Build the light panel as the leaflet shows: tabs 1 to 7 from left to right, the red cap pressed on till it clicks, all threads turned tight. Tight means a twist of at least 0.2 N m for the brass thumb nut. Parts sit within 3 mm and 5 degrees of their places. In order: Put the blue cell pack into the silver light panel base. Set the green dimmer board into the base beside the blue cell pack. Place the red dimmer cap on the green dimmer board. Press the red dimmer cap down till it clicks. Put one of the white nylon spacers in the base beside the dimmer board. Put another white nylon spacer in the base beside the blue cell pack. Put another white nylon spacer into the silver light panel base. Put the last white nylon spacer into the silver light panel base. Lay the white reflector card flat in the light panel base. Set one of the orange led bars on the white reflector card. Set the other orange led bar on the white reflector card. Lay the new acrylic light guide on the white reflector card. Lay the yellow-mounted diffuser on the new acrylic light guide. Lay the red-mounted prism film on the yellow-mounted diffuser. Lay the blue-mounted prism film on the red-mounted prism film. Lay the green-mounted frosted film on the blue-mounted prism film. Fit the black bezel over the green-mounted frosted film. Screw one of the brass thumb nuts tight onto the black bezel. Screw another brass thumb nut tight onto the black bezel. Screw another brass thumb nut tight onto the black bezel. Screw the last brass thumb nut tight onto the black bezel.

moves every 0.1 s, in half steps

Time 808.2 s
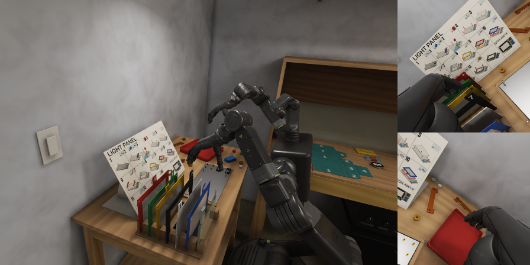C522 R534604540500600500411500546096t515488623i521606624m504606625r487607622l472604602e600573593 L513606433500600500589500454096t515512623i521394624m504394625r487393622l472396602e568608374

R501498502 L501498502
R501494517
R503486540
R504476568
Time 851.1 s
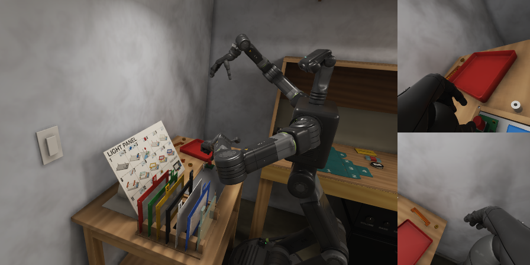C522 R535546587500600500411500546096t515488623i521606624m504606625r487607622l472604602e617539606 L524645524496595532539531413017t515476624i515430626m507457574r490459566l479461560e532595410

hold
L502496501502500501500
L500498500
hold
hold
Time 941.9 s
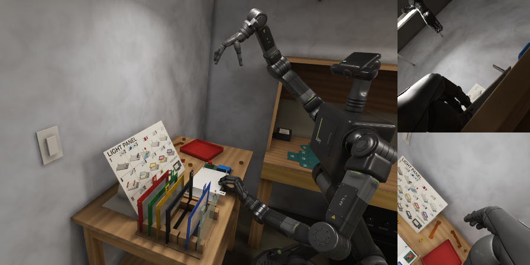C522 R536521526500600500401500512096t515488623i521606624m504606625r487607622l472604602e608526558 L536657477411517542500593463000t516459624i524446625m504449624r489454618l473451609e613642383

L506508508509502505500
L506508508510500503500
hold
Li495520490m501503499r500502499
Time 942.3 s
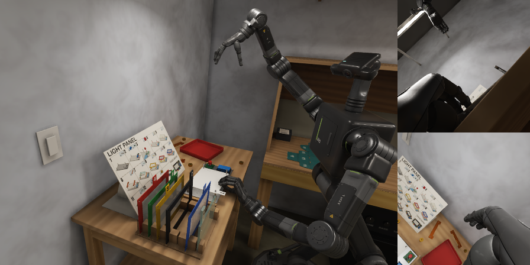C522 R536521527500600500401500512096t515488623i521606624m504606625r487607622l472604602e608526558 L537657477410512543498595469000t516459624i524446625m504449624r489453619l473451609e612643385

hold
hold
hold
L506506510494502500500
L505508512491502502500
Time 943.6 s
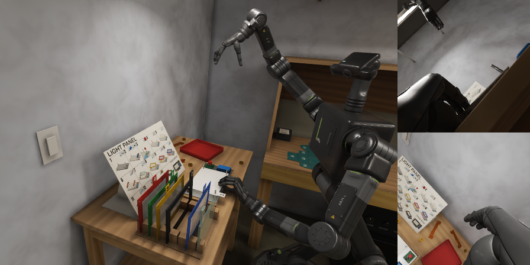C522 R536521527500600500401500512096t515488623i521606624m504606625r487607622l472604602e608526558 L537658477411518542502593464000t515459624i521446625m504449625r489454618l473451609e613642384

L506500508501504504500
L506504510511502505500t504472486i495521489r499497502
hold
L506502510504500501500
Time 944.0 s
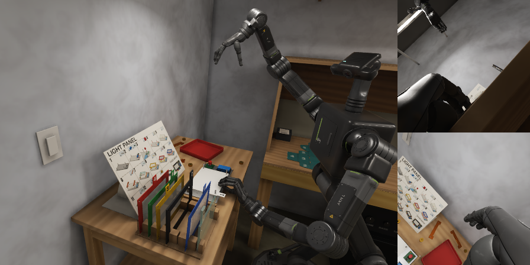C522 R536521526500600500401500512096t515488623i521606624m504606625r487607622l472604602e608526558 L536658477411513543499595468000t516459624i523446625m504449624r488452619l473451609e612643386

hold
L506500508500502500500i497520490m500503498r500501500
hold
hold
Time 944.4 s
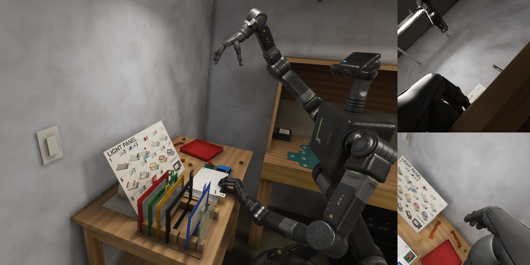C522 R536521527500600500401500512096t515488623i521606624m504606625r487607622l472604602e608526558 L537658477411513543499595469000t516459624i522446625m504449624r488452620l473451609e612643386

L501498502500500500500
hold
hold
L503498503
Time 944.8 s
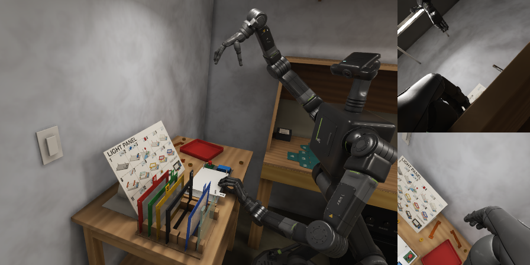C522 R536521527500600500401500512096t515488623i521606624m504606625r487607622l472604602e608526558 L536658477411513543499595469000t516459624i522446625m504449624r488452620l473451609e612643386

L502498501500500500500
hold
hold
Lt504473487r501502499
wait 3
L502498501500500500500
hold
Lt502484494i498512495m500502500r500501500
Lt500499500i500501500m500501500r500501500
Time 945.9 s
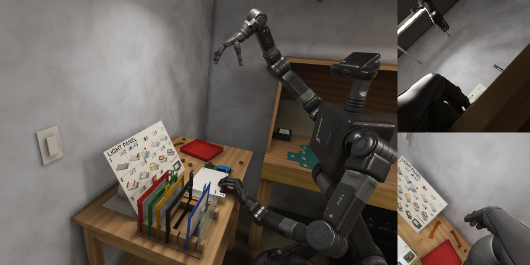C522 R536521527500600500401500512096t515488623i521606624m504606625r487607622l472604602e608526558 L536658477411513543499595470000t516459624i522446625m504449624r488453620l473451609e612643386

Lt500501500i500499500m500499500r500499500l500499500
Lt500501500i500498500m500498500r500498500l500498500
Lt500501499i500498499m500497499r500496500l500497500
Lt500502500i500498500m500496500r500496500l500497500
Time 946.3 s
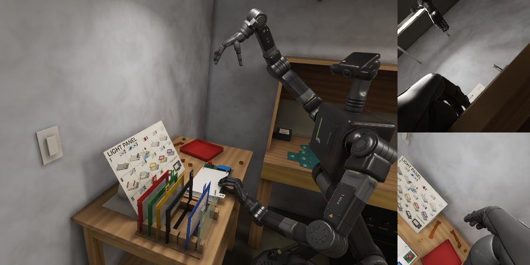C522 R536521527500600500401500512096t515488623i521606624m504606625r487607622l472604602e608526558 L536658477411513543499595470001t516462624i522444625m504447624r488451620l473449609e612643386

Lt500505500i500495500m500493501r500492500l499493500
Lt499507500m500494501r499491501l499490500
Lt499507500i499497500r499492502
Lt499508501m500498500r499495501l500494501
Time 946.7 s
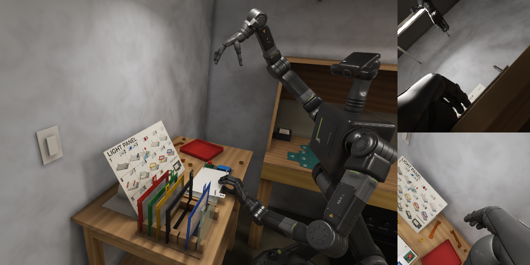C522 R536521527500600500401500512096t515488623i521606624m504606625r487607622l472604602e608526558 L537657477411513543499595470009t516464623i522439625m504441625r488442621l472439609e612643386

L507502498501500498500t499508501i499500500r500497501
L519502499505500495500
L530500496512498493500t499507501
L539498494517498490500t500505501
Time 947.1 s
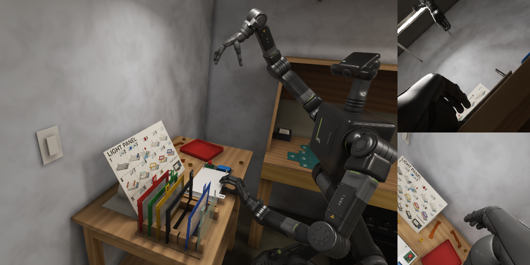C522 R536521527500600500401500512096t515488623i521606624m504606625r487607622l472604602e608526558 L539657477411514543502596473015t514469624i521439625m504440625r488439622l473436609e614644385

L534486491515498490500
L521460491t501502501
L506434479501498490500t501498500
L500422454491498479500t501495500
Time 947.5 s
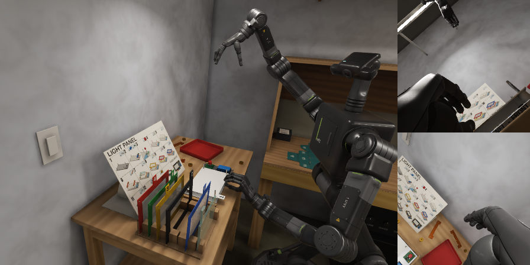C522 R536521527500600500401500512096t515488623i521606624m504606625r487607622l472604602e608526558 L543651475411517543509597479018t514472625i521439625m504440625r488439622l473436609e618643380

L500424434484500467500
L502434424480500461500e534448408
L502444424480502459500e526440414
L502448426480502459500e503418416
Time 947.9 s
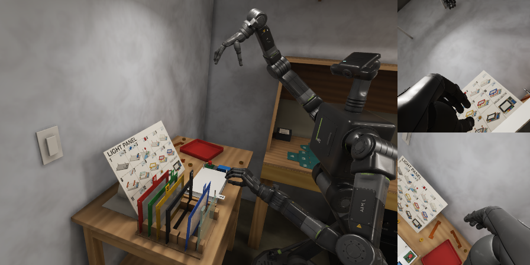C522 R536521527500600500401500512096t515488623i521606624m504606625r487607622l472604602e608526558 L543640461419543539532589467013t515468625i521439625m504440625r488439622l473436609e623634363

L500448425480502459500e480388414
L500452425480500459500e472368420
L500456425479500457500
L498456427479500457500
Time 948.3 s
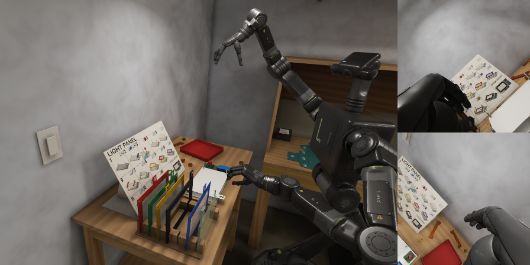C522 R536521527500600500401500512096t515488623i521606624m504606625r487607622l472604602e608526558 L543631446434568532553572456013t515468625i521439625m504440625r488439622l473436609e619610348

L498456427480500459500
L500460432482500462500
L502460434482500462500
L499460435482500462500
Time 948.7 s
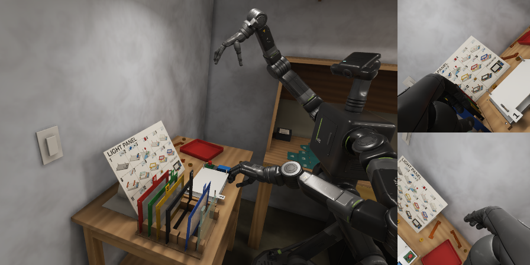C522 R536521527500600500401500512096t515488623i521606624m504606625r487607622l472604602e608526558 L543625433451584523568553448013t515468625i521439625m504440625r488439622l473436609e621589340

L497458435482500462500
L498458433482500460500
L499456427481500455500
L499454421478502452500
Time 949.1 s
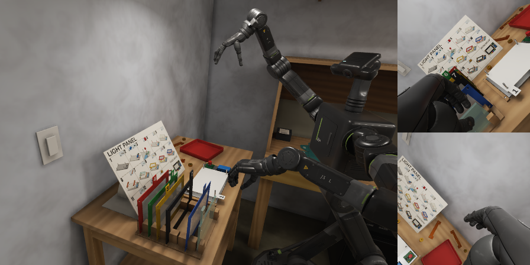C522 R536521527500600500401500512096t515488623i521606624m504606625r487607622l472604602e608526558 L543617417478597510579523444013t515468625i521439625m504440625r488439622l473436609e623581339

L500474434480502459500
L502504455485502471500
L502518478492502483500
L502512492
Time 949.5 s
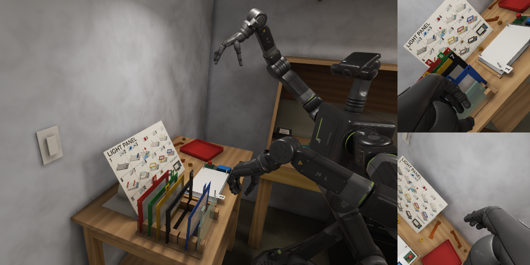C522 R536521527500600500401500512096t515488623i521606624m504606625r487607622l472604602e608526558 L544615406500600500581500442013t515468625i521439625m504440625r488439622l473436609e620581340

hold
hold
hold
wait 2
L501498504
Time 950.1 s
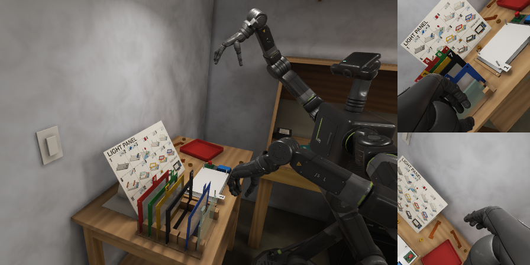C522 R536521527500600500401500512096t515488623i521606624m504606625r487607622l472604602e608526558 L544616406500600499581499441013t515468625i521439625m504440625r488439622l473436609e619581340

hold
hold
hold
B502499503
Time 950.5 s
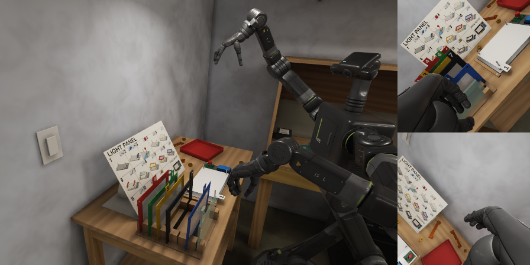C522 R536521527500600500401500512096t515488623i521606624m504606625r487607622l472604602e608526558 L544616406500600499581499441013t515468625i521439625m504440625r488439622l473436609e619581340

B509497515
B519493532
B529489549
B536487560
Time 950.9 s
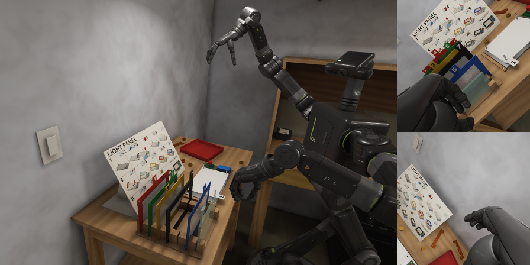C522 R524521517499600500400499502096t515488623i521606624m504606625r487607622l472604602e594526557 L544616398500600500587500450013t515468625i521439625m504440625r488439622l473436609e623581341

B539487563
B536488558
B528491546
L509496498 B516495528
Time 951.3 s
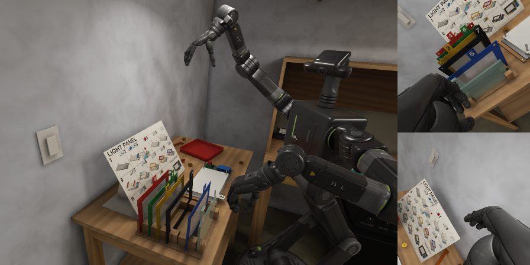C522 R502522502501600500401501486096t515488623i521606624m504606625r487607622l472604602e567526551 L540616388501600499593499464013t515468625i521439625m504440625r488439622l473436609e632581343

hold
hold
hold
hold
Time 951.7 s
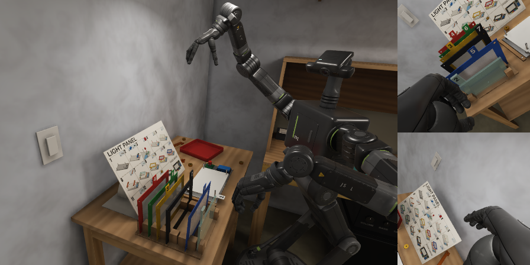C522 R505520500499600500401499485096t515488623i521606624m504606625r487607622l472604602e564525550 L544615386500600500594500465013t515468625i521439625m504440625r488439622l473436609e634581343

hold
hold
hold
hold
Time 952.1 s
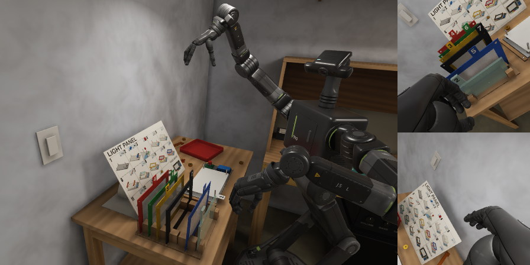C522 R503522501500600500401500486096t515488623i521606624m504606625r487607622l472604602e564526550 L542616387501600500594499465013t515468625i521439625m504440625r488439622l473436609e633581343

hold
hold
hold
hold
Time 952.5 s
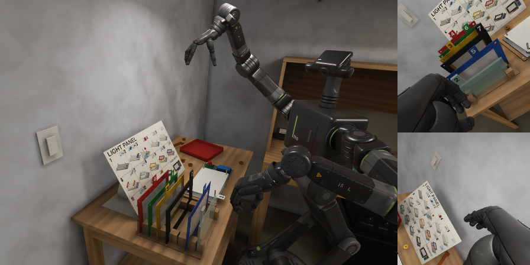C522 R503521501500600500401500485096t515488623i521606624m504606625r487607622l472604602e564526550 L542616387500600500594499465013t515468625i521439625m504440625r488439622l473436609e633581343

R500500500498500499500
R501502496494498498500
R503504488488496497500
R505506483485496496500
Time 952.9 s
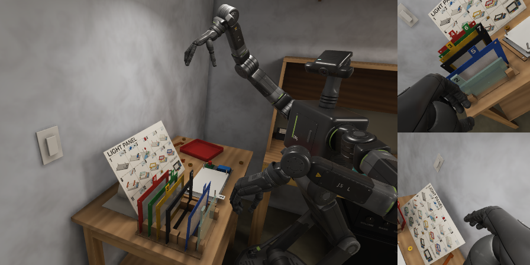C522 R503522498501600495401501484096t515488623i521606624m504606625r487607622l472604602e564526550 L542616387500600500594499465013t515468625i521439625m504440625r488439622l473436609e633581343

R506508477479496494500e497508512
R508510471474494491500e496510513
R512510466468494487500e493514517
R516508459463492484500e491518516
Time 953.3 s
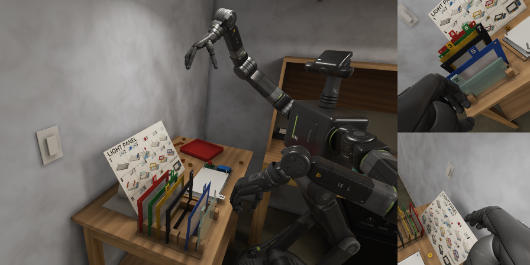C522 R505524492507598480402503480096t515488623i521606624m504606625r487607622l472604602e562529552 L542616387500600500594499465013t515468625i521439625m504440625r488439622l473436609e633581343

R521506454457492482500e490520520
R525502453453494476500e490524522
R532494453448494471500e489528524
R538486454444494464500e489530526
